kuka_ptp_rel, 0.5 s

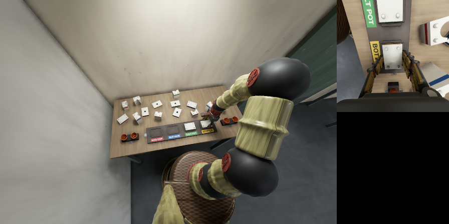R joints 15 8 40 111 0 21 63, 431 -105 870, 0 0 -100, 98 21 0, 57. Torso joints 247. Camera 42 193 1722, 49 2 -87, 5 -100 0

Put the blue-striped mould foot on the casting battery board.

GRIP(71.3)
